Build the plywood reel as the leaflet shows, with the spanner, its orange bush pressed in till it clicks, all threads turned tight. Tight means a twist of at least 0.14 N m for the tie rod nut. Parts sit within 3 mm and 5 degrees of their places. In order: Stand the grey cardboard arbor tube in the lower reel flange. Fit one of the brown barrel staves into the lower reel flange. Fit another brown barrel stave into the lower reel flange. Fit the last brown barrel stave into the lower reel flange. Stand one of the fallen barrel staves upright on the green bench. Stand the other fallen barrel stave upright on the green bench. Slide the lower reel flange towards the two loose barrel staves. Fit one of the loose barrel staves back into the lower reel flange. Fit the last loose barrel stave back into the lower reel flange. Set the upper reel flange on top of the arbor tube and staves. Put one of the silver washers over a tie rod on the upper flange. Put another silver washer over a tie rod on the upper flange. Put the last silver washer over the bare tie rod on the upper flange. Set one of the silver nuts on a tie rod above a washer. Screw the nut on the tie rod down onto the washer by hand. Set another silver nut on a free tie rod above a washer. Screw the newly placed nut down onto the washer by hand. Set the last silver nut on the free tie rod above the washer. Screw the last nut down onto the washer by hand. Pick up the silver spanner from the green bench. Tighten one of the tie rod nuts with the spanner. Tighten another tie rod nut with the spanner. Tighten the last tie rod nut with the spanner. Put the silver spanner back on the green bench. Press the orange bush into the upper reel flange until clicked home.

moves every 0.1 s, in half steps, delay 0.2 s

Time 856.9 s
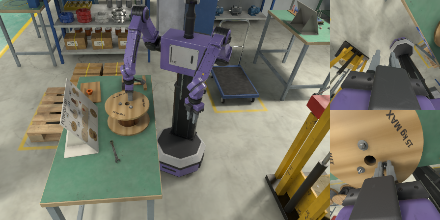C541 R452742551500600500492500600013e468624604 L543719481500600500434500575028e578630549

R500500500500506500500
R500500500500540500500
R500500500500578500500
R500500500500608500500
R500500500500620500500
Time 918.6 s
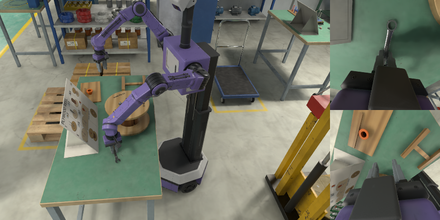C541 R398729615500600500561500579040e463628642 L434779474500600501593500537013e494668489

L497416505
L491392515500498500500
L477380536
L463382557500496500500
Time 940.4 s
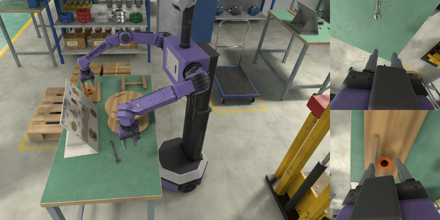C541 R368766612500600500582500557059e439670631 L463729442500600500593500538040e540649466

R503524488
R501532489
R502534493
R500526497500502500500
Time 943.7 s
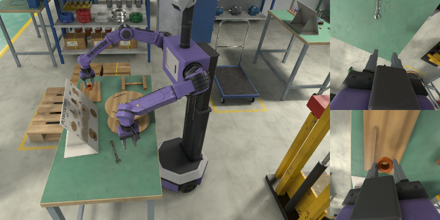C541 R374756606499600500582501557044e444657628 L463729443500600500593500538040e539649466

R606446408
R606448408
R608450407
R608450407
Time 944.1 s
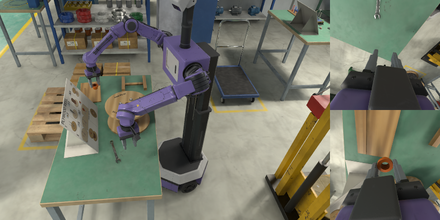C541 R389747592499600500582501557044e453643622 L463729442500600500593500538040e539649466

R608450407
R608448407
R608450407
R608450407e568464469
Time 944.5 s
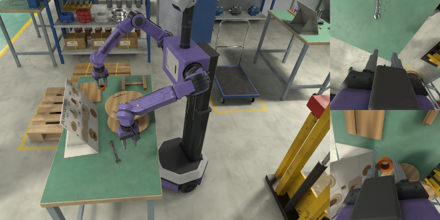C541 R408737576499600500582501557044e465635615 L463729442500600500593500538040e539649466

R609450406e553470483
R606450406e539474497
R606450406499498498500e530480502
R605450407e518486504
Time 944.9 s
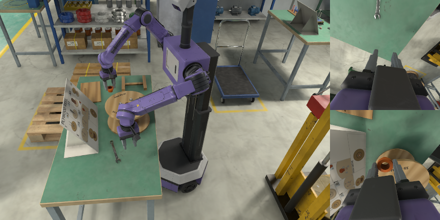C541 R424730562499600500582500557044e474629612 L463729442500600500593500538040e539649466

R603456411e516492498
R597468416e510500490
R578500431e501512482
R560530447e495520474
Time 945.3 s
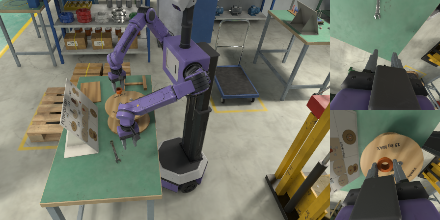C541 R439723549500600500582500557044e478627612 L463729442500600500593500538040e539649466

R536548469
R519548482
R509534493
hold
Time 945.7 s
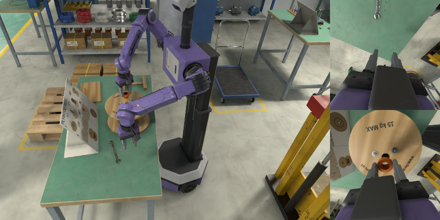C541 R448727541500600500582500557044e477630608 L463729442500600500593500538040e540649466

hold
hold
hold
hold
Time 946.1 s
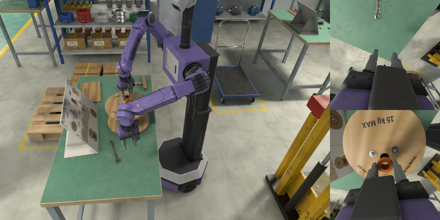C541 R449730541500600500582500557044e477631607 L463729442500600500593500538040e540649466

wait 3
R498514501e486508498
R497530500e476516499
R497538500501500502500e475520494
R497538500
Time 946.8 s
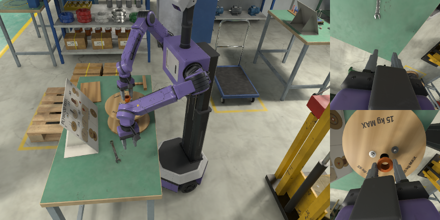C541 R449732541500600500582500557044e475632607 L463728442500600500593500538040e540649466

R497530500
R500524500
R500522500
R501526502e485514497
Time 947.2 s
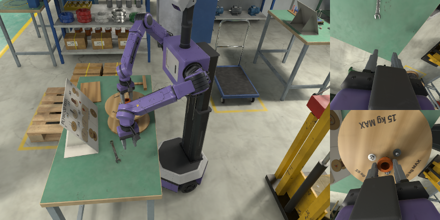C541 R448737540500600500582500557044e473635605 L463729442500600500593500538040e540649466

R498528501e480516501
R500526500e478516502
R500522500
R500518500
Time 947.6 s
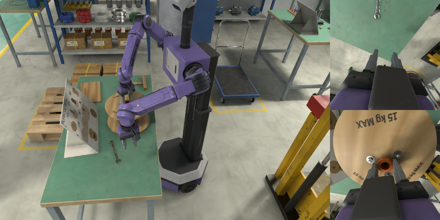C541 R448741540500600500582500557044e470637605 L463729442500600500593500538040e540649466

R500522503
R500526503
hold
R498524501
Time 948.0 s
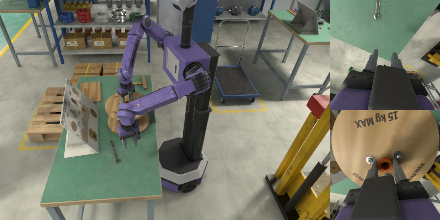C541 R448742540499600500582501557044e470637605 L464728443500600500593500538040e540649466

hold
R498522501
R498516501
R498508501
R498502501
R498496501
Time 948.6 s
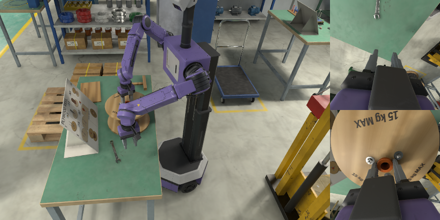C541 R448742540499600500582501557044e470638605 L464728443500600500593500538040e540649466

hold
hold
hold
hold
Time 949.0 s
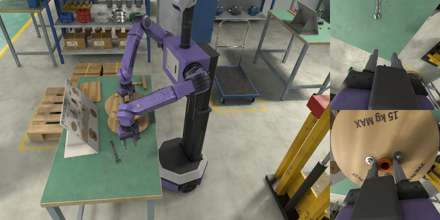C541 R448742540499600500582501557044e470637605 L463729442500600500593500538040e540649466

hold
R498496501500502500510
R498496501500502500508
R501498502
hold
R501490502
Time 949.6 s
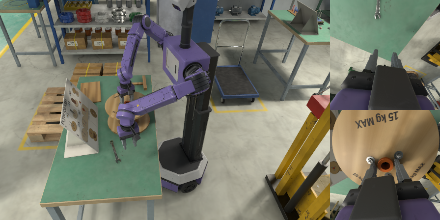C541 R448741541499600500582501557052e470637605 L463729442500600500593500538040e540649466

R501474502
R501454504
R501438514
R502426529e509462547
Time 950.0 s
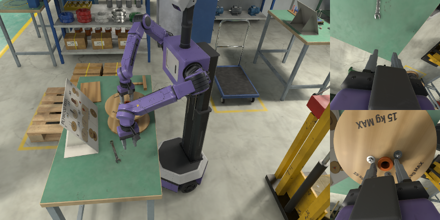C541 R448737541499600500582501557052e471635606 L463729442500600500593500538040e540649466

R505420542
R505420552
R505424555
R506434549
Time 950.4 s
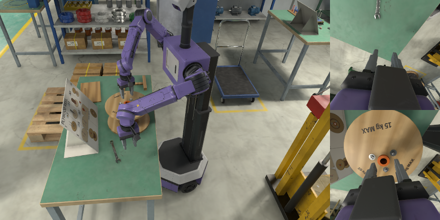C541 R449726546499600500582501557052e473628614 L463729442500600500593500538040e540649466

R504448538
R504466525
hold
hold
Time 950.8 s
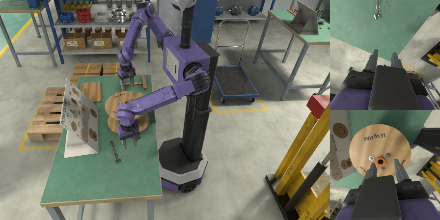C541 R449717553499600500582501557052e476623622 L463728442500600500593500538040e540649466

R500498503
hold
hold
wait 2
R496488514500494500497
